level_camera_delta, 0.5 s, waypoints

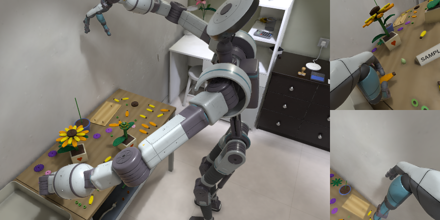R -394 639 1474, 0 100 0, -95 0 31, 119, tips 21 -14 152, 30 130 154, 6 130 155. L -547 1228 805, -1 100 2, 39 2 -92, 10, tips 24 -36 133, 26 -78 136, 9 -54 88. Base. Camera 1271, 0 64 77, 100 0 0

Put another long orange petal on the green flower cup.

R500500500t500500500i500500500 L522367535500531502499t500499500i500501500m500500500 B500500500
